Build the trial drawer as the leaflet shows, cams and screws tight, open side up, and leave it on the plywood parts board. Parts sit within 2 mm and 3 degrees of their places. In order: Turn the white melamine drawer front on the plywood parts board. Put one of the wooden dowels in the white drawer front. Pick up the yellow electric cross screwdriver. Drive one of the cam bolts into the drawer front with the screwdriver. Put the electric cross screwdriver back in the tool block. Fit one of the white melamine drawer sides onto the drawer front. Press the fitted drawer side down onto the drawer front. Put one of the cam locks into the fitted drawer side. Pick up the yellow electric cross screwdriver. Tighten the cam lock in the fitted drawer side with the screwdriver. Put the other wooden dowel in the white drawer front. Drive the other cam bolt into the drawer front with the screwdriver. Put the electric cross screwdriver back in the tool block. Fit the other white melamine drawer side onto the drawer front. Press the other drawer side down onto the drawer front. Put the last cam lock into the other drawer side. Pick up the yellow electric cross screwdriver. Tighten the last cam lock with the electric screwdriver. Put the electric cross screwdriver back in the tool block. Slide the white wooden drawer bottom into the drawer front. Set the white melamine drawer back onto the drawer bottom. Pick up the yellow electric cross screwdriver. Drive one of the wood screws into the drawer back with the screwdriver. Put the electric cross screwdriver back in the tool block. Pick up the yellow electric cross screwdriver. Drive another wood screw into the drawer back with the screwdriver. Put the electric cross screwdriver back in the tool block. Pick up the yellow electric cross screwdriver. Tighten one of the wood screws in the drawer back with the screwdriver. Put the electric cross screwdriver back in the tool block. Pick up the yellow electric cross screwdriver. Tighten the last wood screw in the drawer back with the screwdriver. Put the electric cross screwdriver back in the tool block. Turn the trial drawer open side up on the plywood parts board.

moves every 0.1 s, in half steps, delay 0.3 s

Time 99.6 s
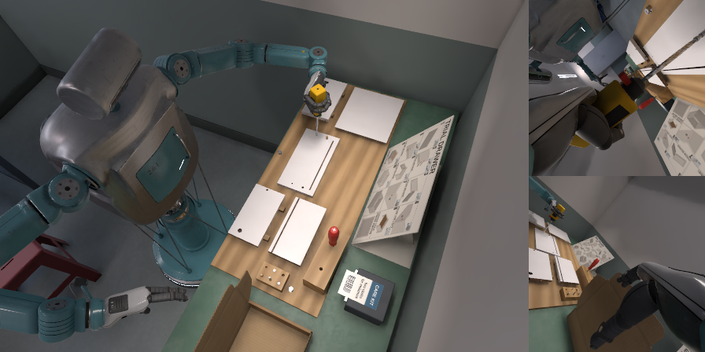C558 R423717297541591510588458522096t515488623i521606624m504606625e314680302 L535737456554507416584504554000t517453611i522447612m505463594e462723519

L500490500
L500486500
L498488503
L490492515
L484498526500498500500
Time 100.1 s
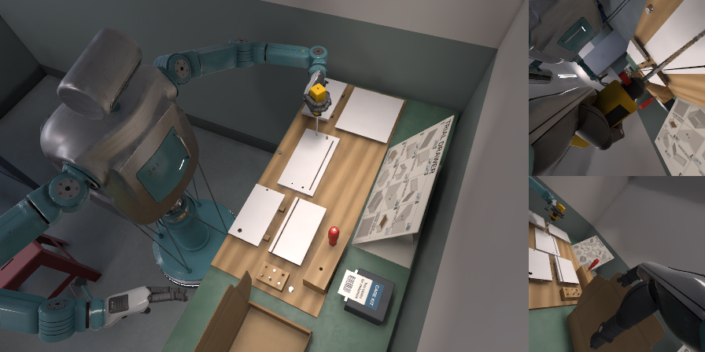C558 R423717297541591510588458522096t515488623i521606624m504606625e314680302 L535736456554507416584504554000t517453611i522447612m505463594e462723519

L486500520
L494500508
hold
hold
L503500495
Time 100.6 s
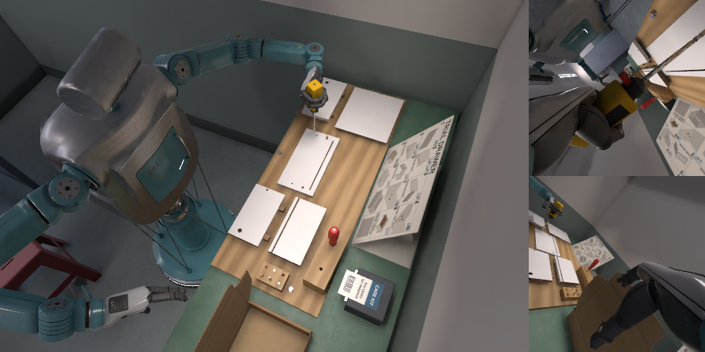C558 R423717297541591510588458522096t515488623i521606624m504606625e314680302 L532735460555506417583504555000t517453611i522447612m505463594e459721523

L508502489
L512502487
L511502488
hold
L501500498
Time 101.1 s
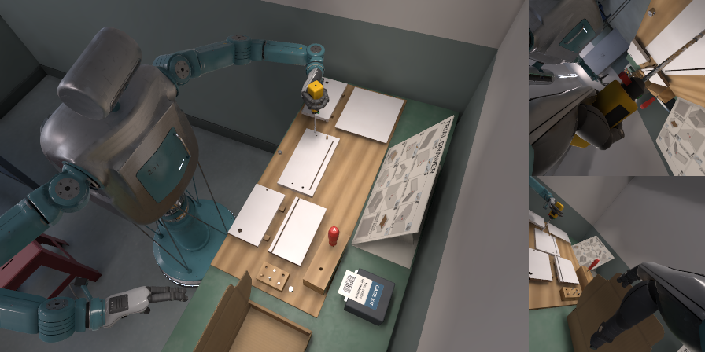C558 R423717297541591510588458522096t515488623i521606624m504606625e314680302 L534736459555506416583504555000t517453611i522447612m505463594e460722522

hold
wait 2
L501500498
L500502497
L500504497
L500502497
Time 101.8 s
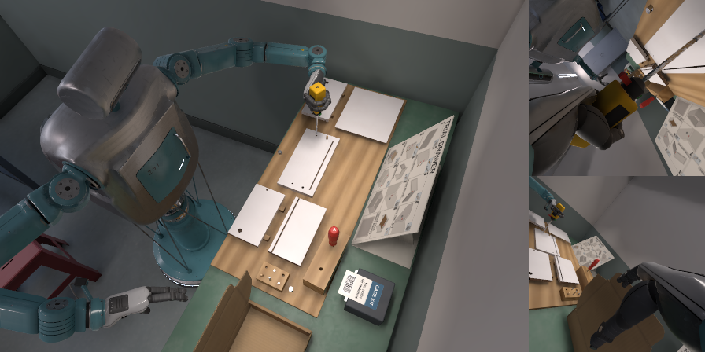C558 R423717297541591510588458522096t515488623i521606624m504606625e314680302 L535736457555506416583504555000t517453611i522447612m505463594e461723520

L500500497
L500500497
L498502499
L500502500
L500502500
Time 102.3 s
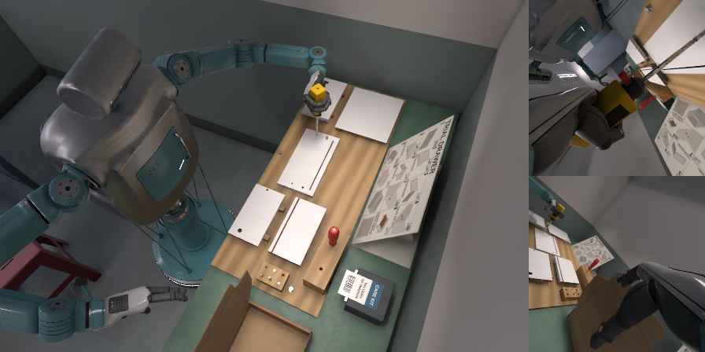C558 R423717297541591510588458522096t515488623i521606624m504606625e314680302 L535737457555506416583504555000t517453611i522447612m505463594e461723519

hold
hold
hold
L500500500
L500502500
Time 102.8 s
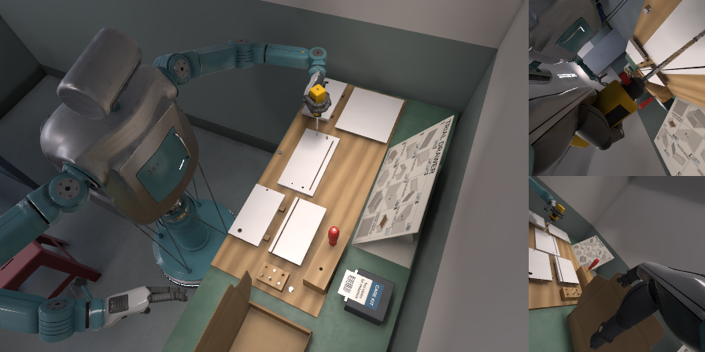C558 R423717297541591510588458522096t515488623i521606624m504606625e314680302 L535738457555506417583504555000t517453611i522447612m505463594e461724519

L500502497
hold
L501504498
hold
L500504500
hold
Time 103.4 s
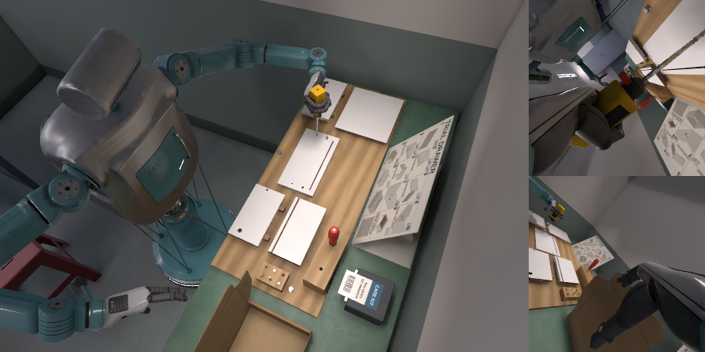C558 R423717297541591510588458522096t515488623i521606624m504606625e314680302 L535738456555506417583504555000t517453611i522447612m505463594e461724519

hold
hold
hold
hold
hold
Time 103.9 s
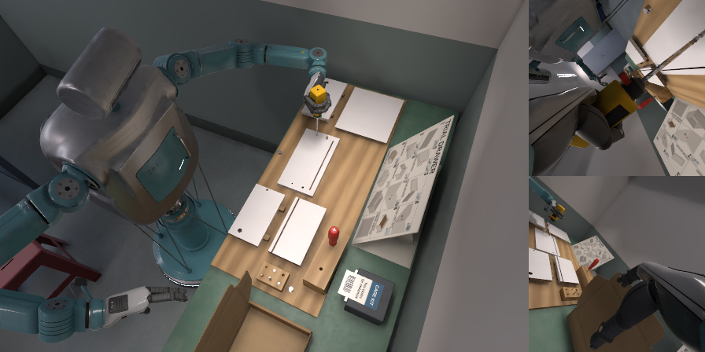C558 R423717297541591510588458522096t515488623i521606624m504606625e314680302 L535738456555507417583504555000t517453611i522447612m505463594e462724519

hold
L500504500
hold
L498506499
hold
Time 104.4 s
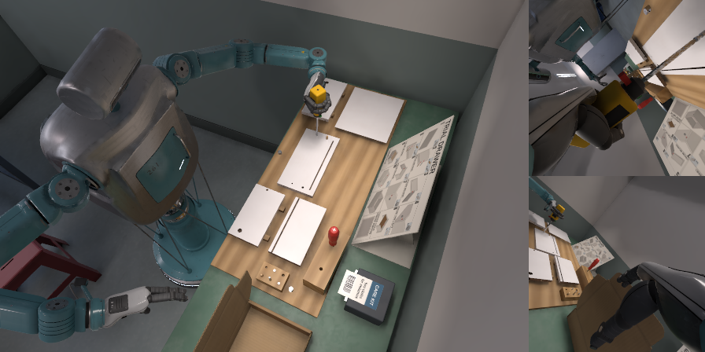C558 R423717297541591510588458522096t515488623i521606624m504606625e314680302 L535738456555507417583504555000t517453611i522447612m505463594e462724519

hold
L500506500
hold
hold
hold
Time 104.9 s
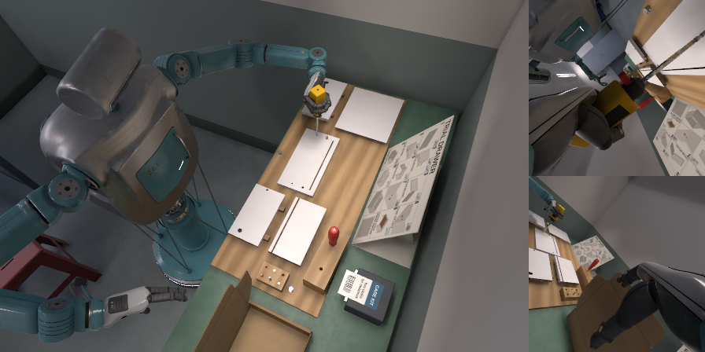C558 R423717297541591510588458522096t515488623i521606624m504606625e314680302 L535738456555507417583504555000t516453611i522447612m505463594e461724519

hold
hold
L501508498
hold
L500510497
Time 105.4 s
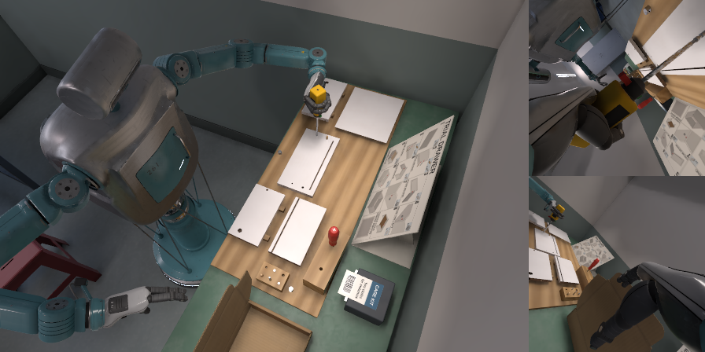C558 R423717297541591510588458522096t515488623i521606624m504606625e314680302 L535738456555507417583504555000t516453611i522447612m505463594e461724519

hold
hold
L500508500
hold
hold
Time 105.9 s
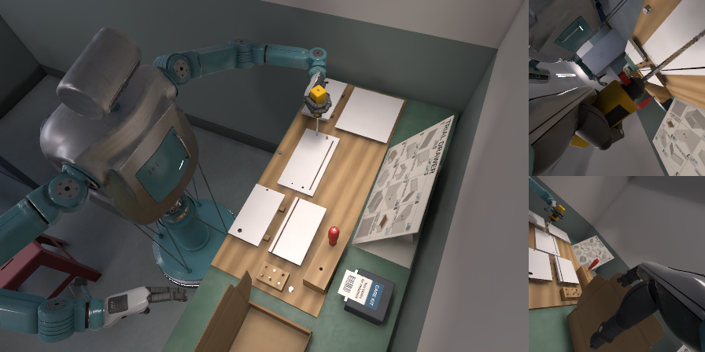C558 R423717297541591510588458522096t515488623i521606624m504606625e314680302 L535738456555507417583504555000t516453611i522447612m505463594e462724519

hold
hold
hold
hold
L498510499
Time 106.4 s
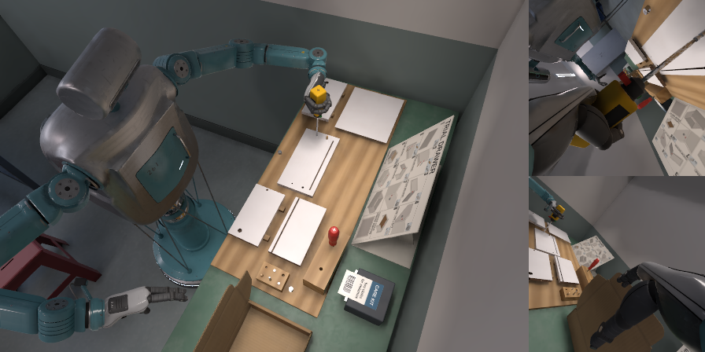C558 R423717297541591510588458522096t515488623i521606624m504606625e314680302 L535738456555507417583504555000t516453611i522447612m505463594e462724519

L500514497
L500516497
L501516498
hold
L500516500
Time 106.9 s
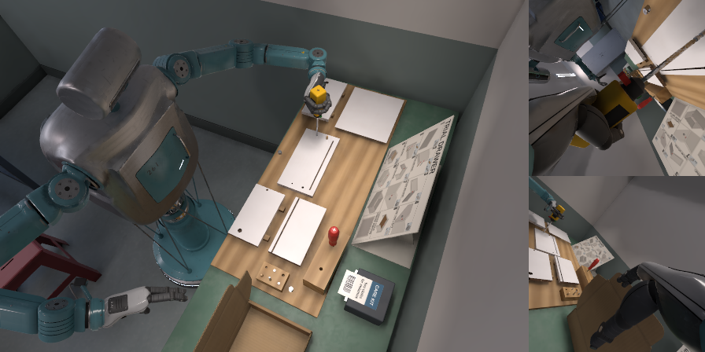C558 R423717297541591510588457522096t515488623i521606624m504606625e314680302 L535738456555507417583504556000t516453611i522447612m505463594e462724519

L498516499
L498516499
hold
hold
hold
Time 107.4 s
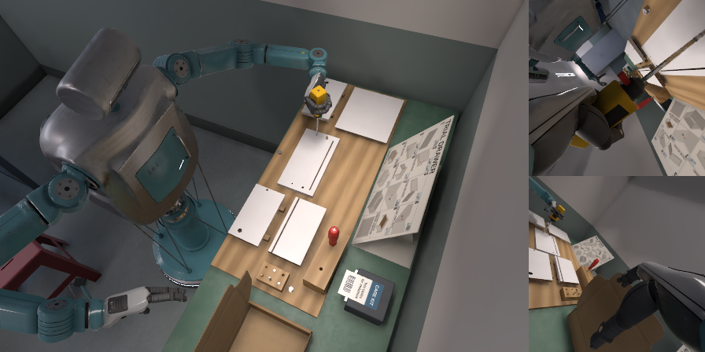C558 R423717297541591510588457522096t515488623i521606624m504606625e314680302 L536739456555508417583504556000t516453611i522447612m505463593e462724518

hold
L500514500
hold
L498514499
hold
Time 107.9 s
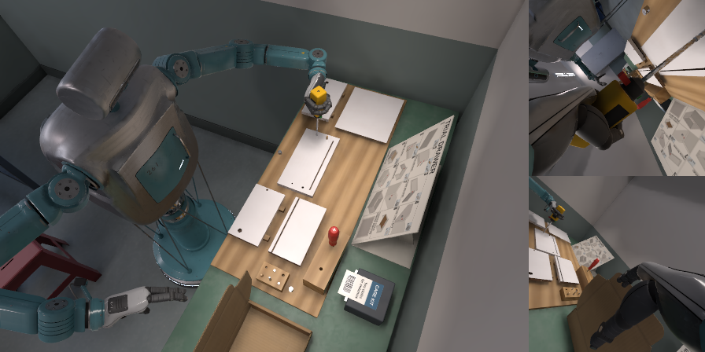C558 R423717297541591510588457522096t515488623i521606624m504606625e314680302 L536739456555508417583504556000t516453611i522447612m505463593e462724519

Lt505471472
L500514500t505472471i499514491
Lt505472470i499514490m501508483
L498514499
L498514499t506472470i499514490
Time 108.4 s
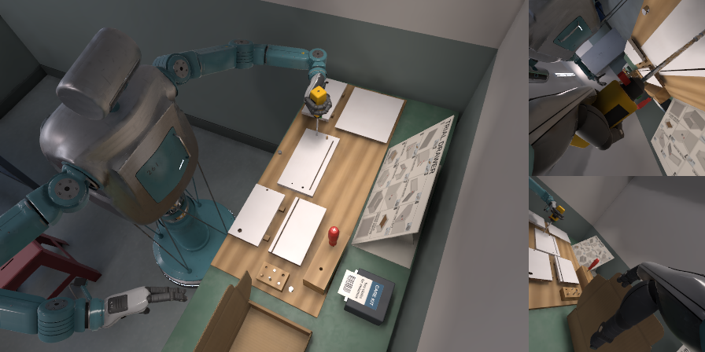C558 R423717297541591510588457522096t515488623i521606624m504606625e314680302 L536739456555508417583504556000t516453611i522447612m505463593e462724518

Li499513491
L500514500
hold
hold
hold
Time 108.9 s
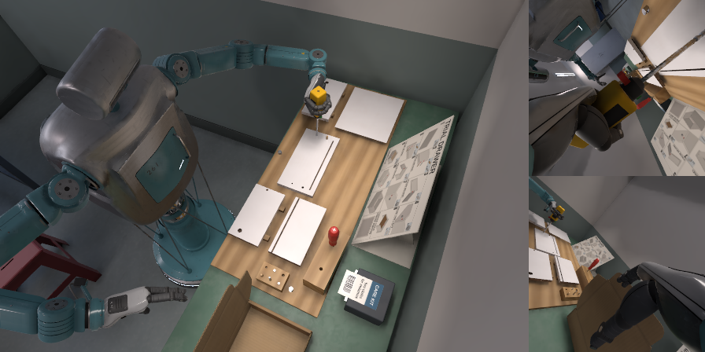C558 R423717297541591510588457522096t515488623i521606624m504606625e314680302 L536739456556508417583505556000t516452608i522446610m505463592e462724518

hold
hold
L498518499
L500520500
hold
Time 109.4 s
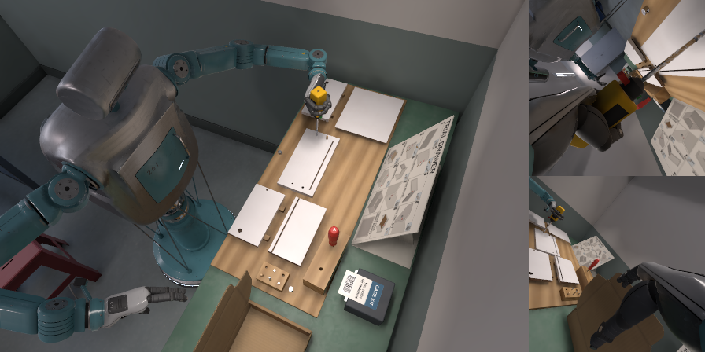C558 R423717297541591510588457522096t515488623i521606624m504606625e314680302 L536740456555508417583505556000t516452608i523446609m505463592e462724518

L500520500
hold
hold
hold
hold
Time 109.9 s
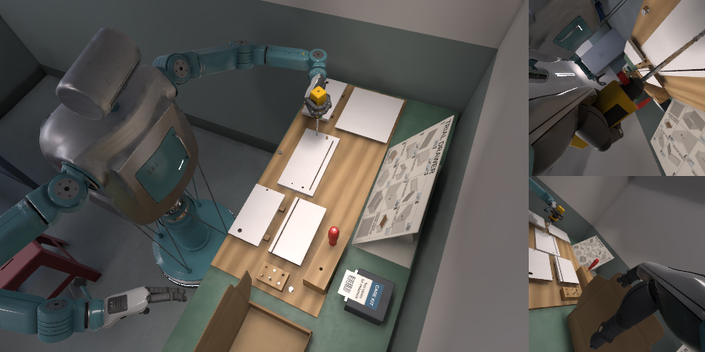C558 R423717297541590510588457522096t515488623i521606624m504606625e314680302 L536740456556508417583505556000t516452608i523446609m505463592e462724518

hold
hold
L498518499
hold
L499518502
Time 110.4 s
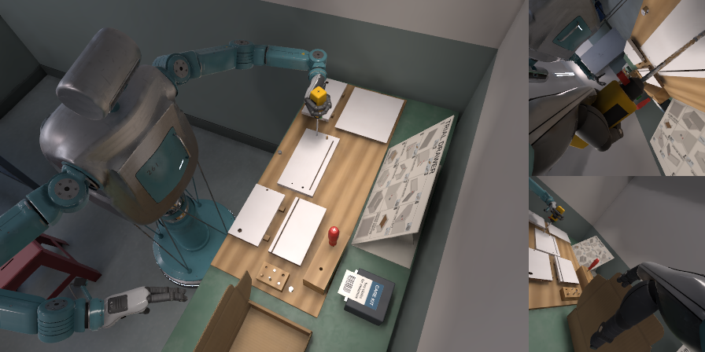C558 R423717297541590510588457522096t515488623i521606624m504606625e314680302 L536740456556508417583505556000t516452608i523446609m505463591e462724518

L499518502
hold
L498518499
hold
hold
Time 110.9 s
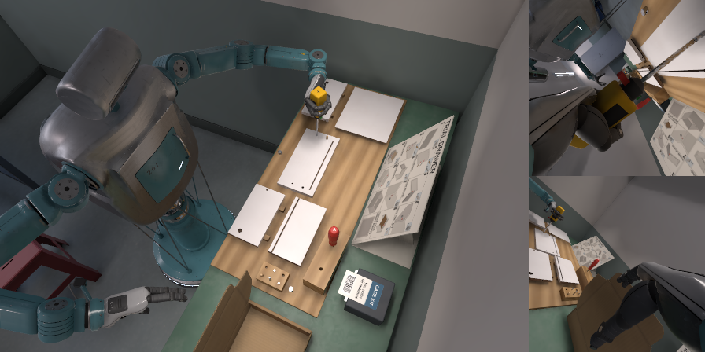C558 R423717297541590510588457522096t515488623i521606624m504606625e314680302 L536740456556508417583505556000t516452608i523446609m505463591e462724518

L500518500
hold
hold
L497518500
hold
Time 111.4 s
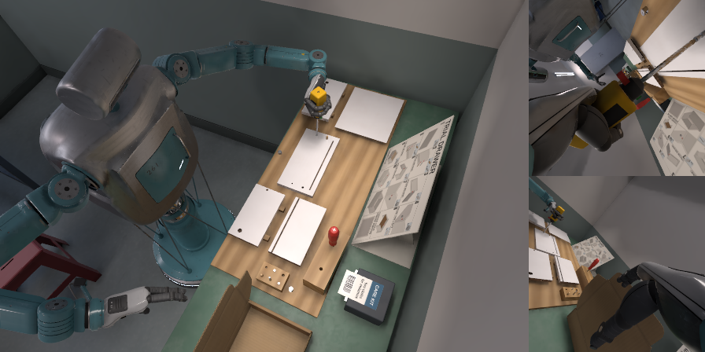C558 R423717297541590510588457522096t515488623i521606624m504606625e314680302 L536740456556508417583505556000t516452608i523446609m505463591e462724518

hold
L500518500
hold
hold
hold
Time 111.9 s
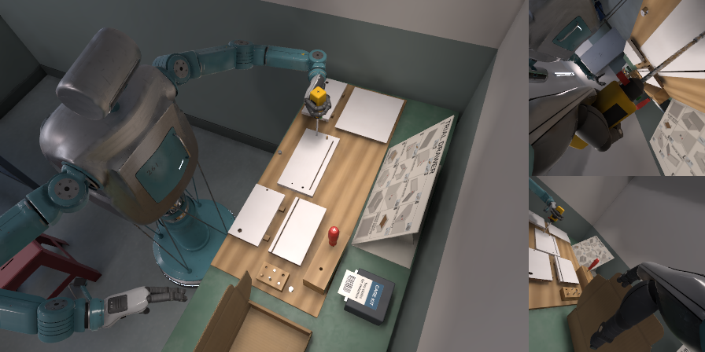C558 R423717297541590510588457522096t515488623i521606624m504606625e314680302 L536741456556508417583505556000t516452607i523446609m505463591e462724518

L495510504
L494502505
L495494504
L496490502t506474471i498512492m501507485
L497484500t506474470i498512491m501507484
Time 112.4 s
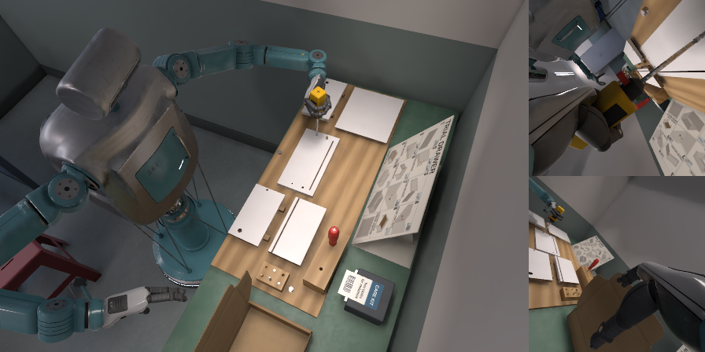C558 R423717297541591510588457522096t515488623i521606624m504606625e314680302 L535741456556509418582505556000t516452607i523446609m505463590e462724519

L499478502
L500478500t506475470i498512491
L500480500t506475470i498512491m501507484
hold
hold
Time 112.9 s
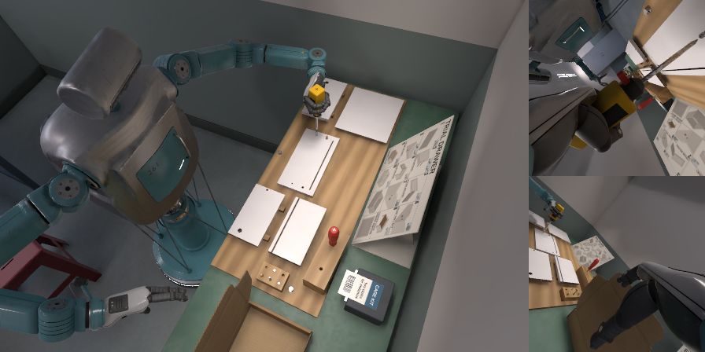C558 R423717297541591510588458522096t515488623i521606624m504606625e314680302 L535738456555506417583504555000t515452606i522445608m505463590e461724520

hold
L500480500500500500500
L500456497
L498430479
L497414456
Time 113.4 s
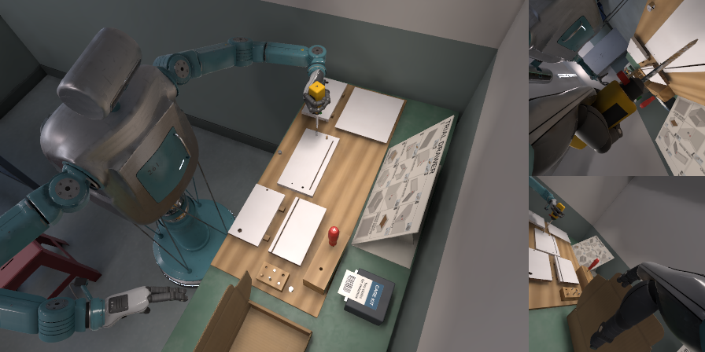C558 R423717297541591510588458522096t515488623i521606624m504606625e314680302 L535735456555506417583504555000t516451605i524446606m505463589e461723520

L497410439
L496420426
L495448410500496500500
L496476396500494500500
L494494388502494501500
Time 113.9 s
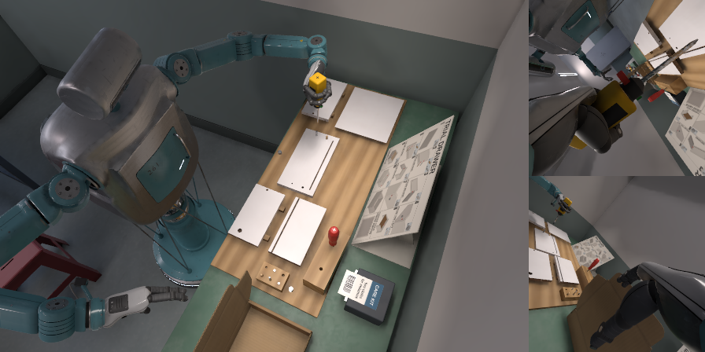C558 R423717297541591510588458522096t515488623i521606624m504606625e314680302 L534717448555506417583504555000t516451605i524446606m505463589e463717522

L494500388502494501500
L494500388500494500500
L493500387500494500500
L494500385500494500500
L495502386500492500500
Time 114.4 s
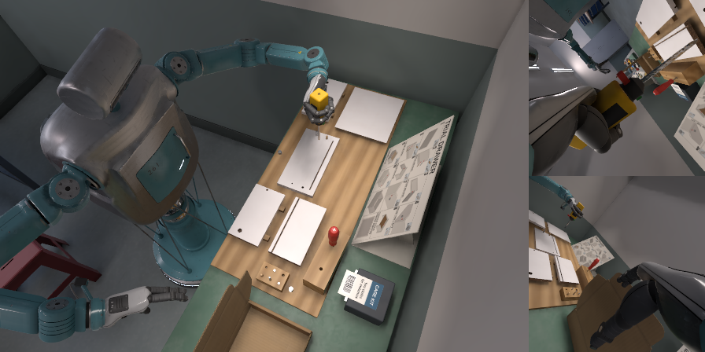C558 R423717297541591510588458522096t515488623i521606624m504606625e314680302 L534710421558506419581504559000t516451605i524446606m505463589e469720513

L495502386502488501500
L495500386502484501500
L495500383502480501500
L496502389502476501500
L496500416500480500500
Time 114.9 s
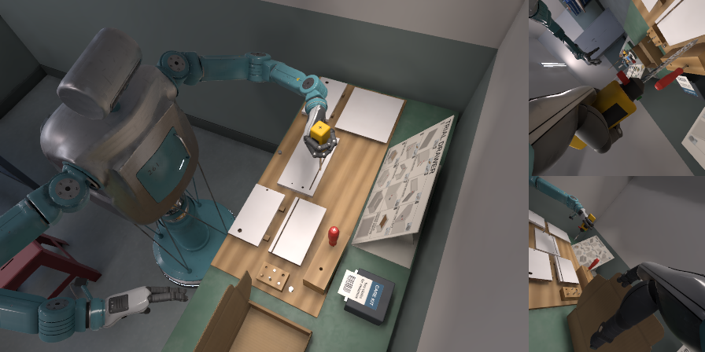C558 R423717297541591510588458522096t515488623i521606624m504606625e314680302 L533710391564506423576504564000t516451605i524446606m505463589e477722496

L498500444500486500500e520454468
L496500458500490500500e515458472
L495498459500494500500e504502463
L496498460502492501500e490546451
L503504455503488502500e482566436
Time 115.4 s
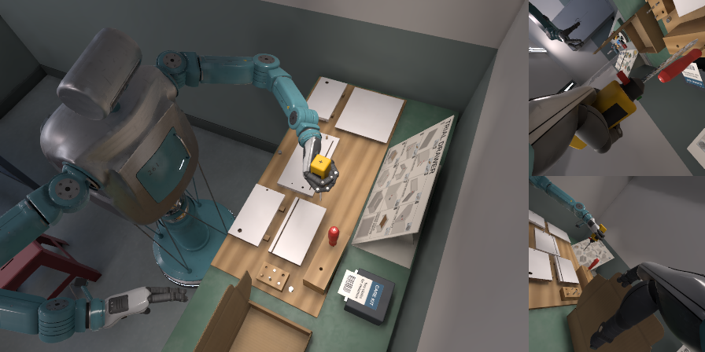C558 R423717297541591510588458522096t515488623i521606624m504606625e314680302 L533710367576506436564504576000t516451605i524446606m505463589e485713482

L504498429500480500500e470576395
L502504401500474500500
L500516390500470503500
L499530398500470503500
L496544426500476500500t505476470i496511492e422538385
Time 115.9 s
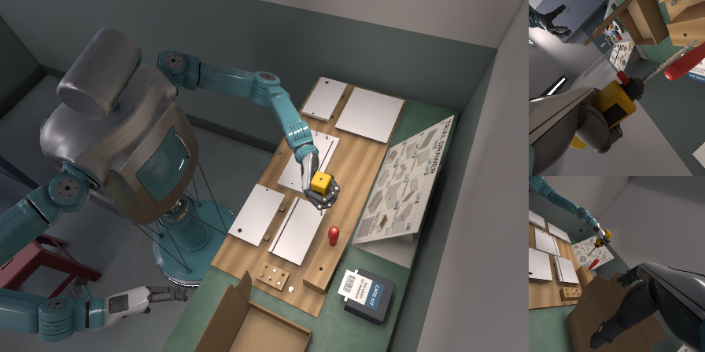C558 R423717297541591510588458522096t515488623i521606624m504606625e314680302 L533710354582505443556504582000t516451605i524446606m505463589e482723465

L494552449501482498500i496511491e403542399
L497560463501486498500t506476469e384536397
L495568472502488501500t506476470i496510491e405518423
L494570481502492501500i496510491e446508462
L497542490e477502484
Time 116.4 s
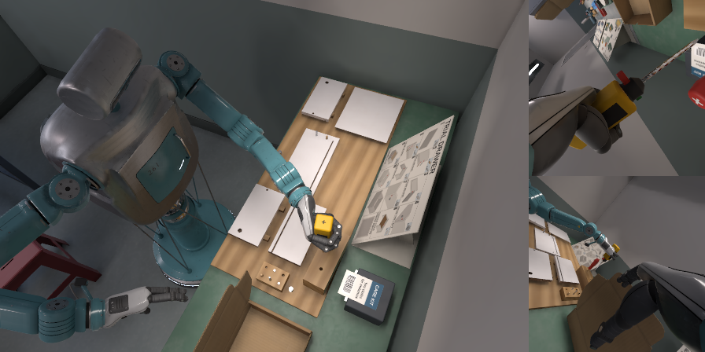C558 R423717297541591510588458522096t515488623i521606624m504606625e314680302 L534719332593505463537504593000t515451604i524446605m505463589e463735431

L498516496500498500500e492500494
hold
hold
L500504500499500504500
L498508499497500508500
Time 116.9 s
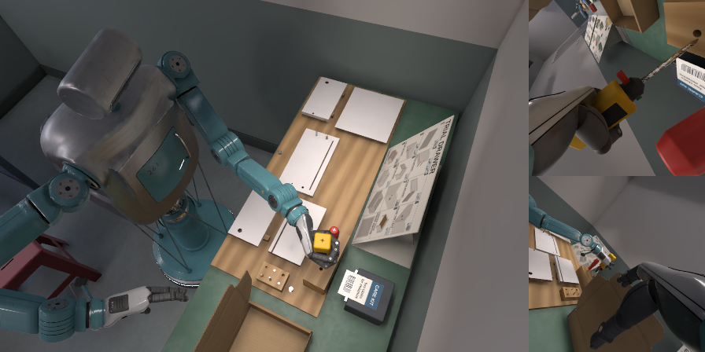C558 R423717297541591510588458522096t515488623i521606624m504606625e314680302 L533732328595505469531504595000t516451603i525446604m505464588e450737421

L498512499
L500514500
L500516500e506504509
L499516502e507504510
L499516502e505502506
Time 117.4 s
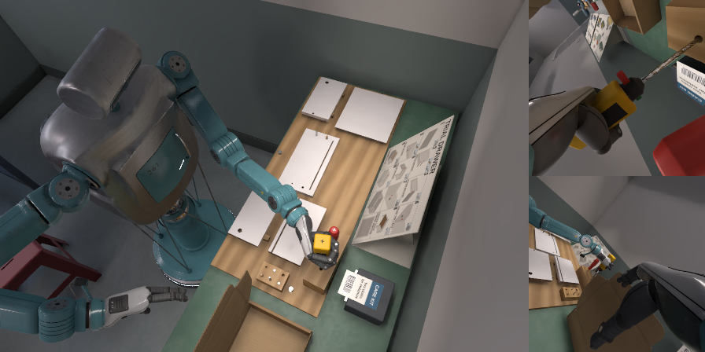C558 R423717297541591510588458522096t515488623i521606624m504606625e314680302 L533733328595507469531506595000t516451603i525446604m505464588e450737421

L498516499e504500505
L500518500e505500503
L500516500e502502504
L500510500e502500501
hold
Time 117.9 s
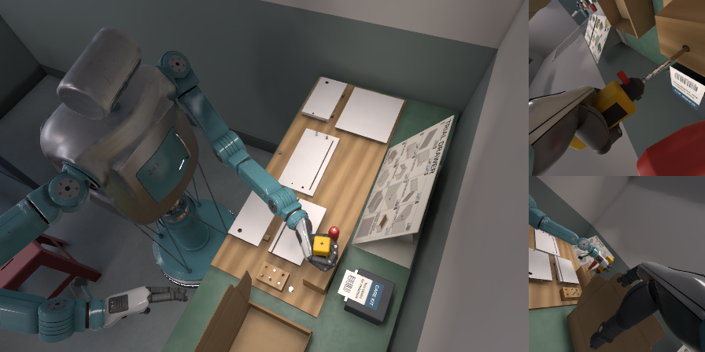C558 R423717297541591510588458522096t515488623i521606624m504606625e314680302 L533738328595507469531506595000t516451603i525446604m505464588e452738423

hold
hold
hold
L499514502
L499528502
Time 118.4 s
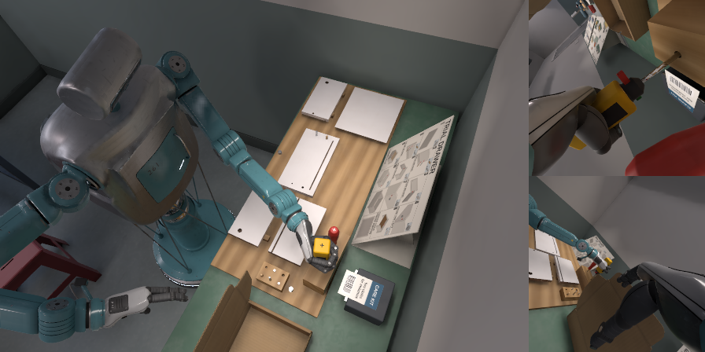C558 R423717297541591510588458522096t515488623i521606624m504606625e314680302 L533740328595507469531506595000t516451603i525446604m505464588e452738423

L500534500500500503500
L500528500
L500522500
L500514500
L500506500
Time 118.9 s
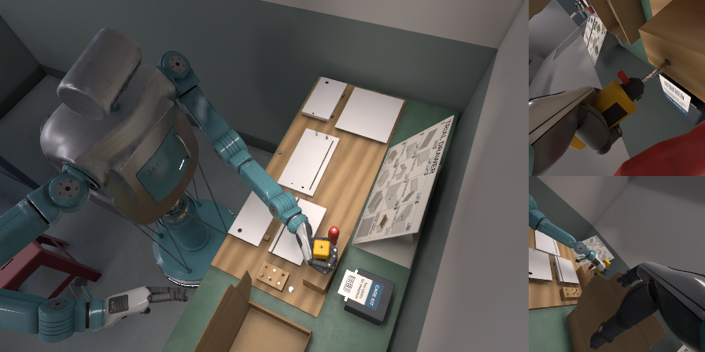C558 R423717297541591510588458522096t515488623i521606624m504606625e314680302 L533745328595507469530507595000t516451603i525446604m505464588e453738424

hold
hold
hold
L499500502500500500500t504479477i496509493m501506488
Lt501490491i499503498m500502495
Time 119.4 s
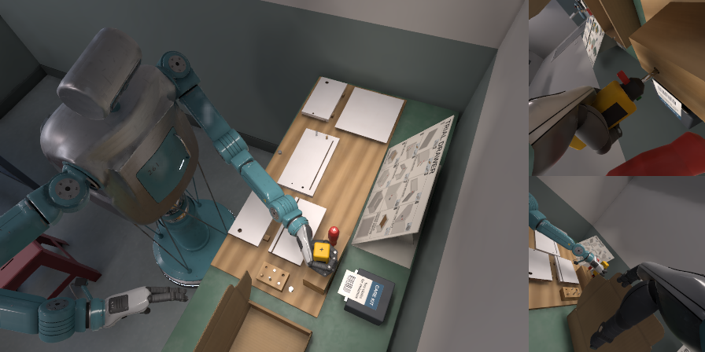C558 R423717297541591510588458522096t515488623i521606624m504606625e314680302 L533749328595507469530507595000t516451603i525446604m505464588e453738424

Lt500501500i501499500m500499500
Lt500502500i502498500m500498500
Lt499502501i501498501m500497500
Lt498502500i501498501m500497499
Lt498509506i501494507m500490510
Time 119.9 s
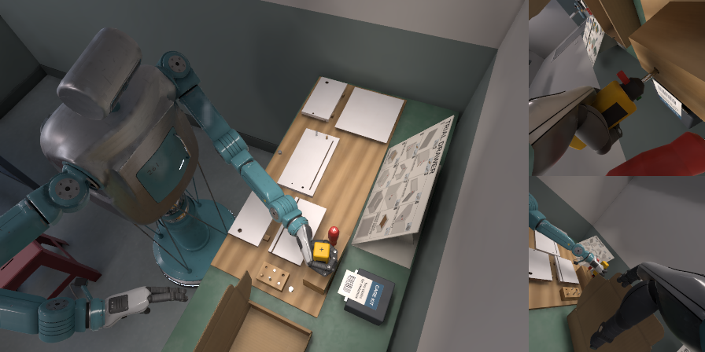C558 R423717297541591510588458522096t515488623i521606624m504606625e314680302 L533749328595507469530507595000t516452604i525445604m505464589e453738424

Lt498527516i501479517m500472524
Lt498540518i498467519m501455531
Lt500531513i495471513m500461522
Lt500516505i496488504m498477509
Lt500505501i496500500m498491502
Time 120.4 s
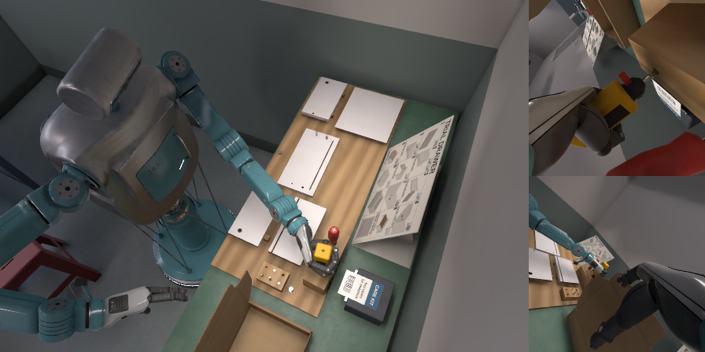C558 R423717297541591510588458522096t515488623i521606624m504606625e314680302 L533749328595507469530507595002t515462611i528437613m505453601e453738424

Lt500501501m499497502
Lm500498502
Lt501501500m500499501
Li499500500
hold
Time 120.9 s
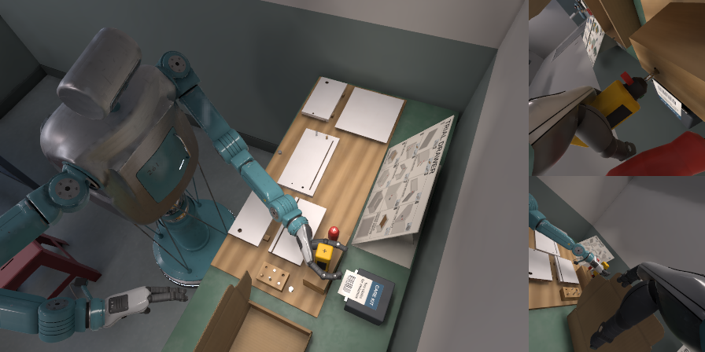C558 R423717297541591510588458522096t515488623i521606624m504606625e314680302 L533749328595507469530507595065t514493624i522413625m504414625e453738424

L497500500
L470496511500506500500
L434494524500514500500e478564555
L412494533500520500500e483570579
L407494534500522500500e491558582
L415496530500520500500e493544571
L427496524498516499500
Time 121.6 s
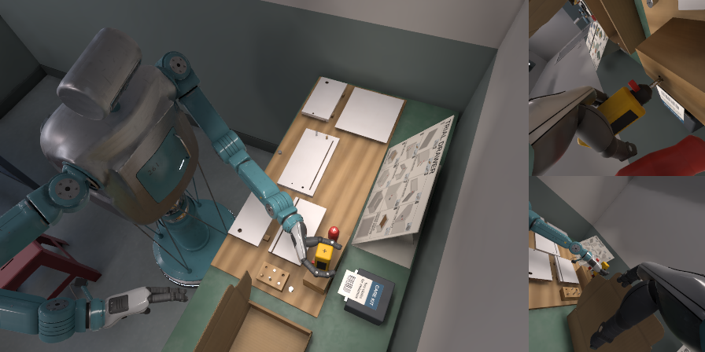C558 R423717297541591510588458522096t515488623i521606624m504606625e314680302 L526748330593508465535507593066t515494624i521413625m504413625e450745429

L452498515498510499500
L481500506500506500500
hold
L502500501
hold
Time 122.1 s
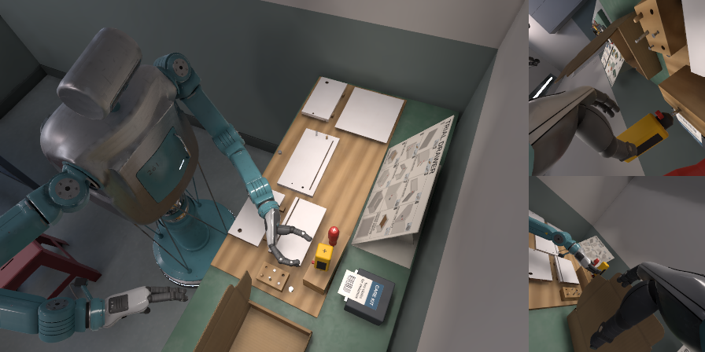C558 R423717297541591510588458522096t515488623i521606624m504606625e314680302 L506747337587507451549507587066t515494624i521413625m504413625e447756445

hold
Lt500503501i500496500m500498500
Lt500514499i500483496m500489498
Lt498528494i500469489m500475494
Lt499535486i500468486m500465487
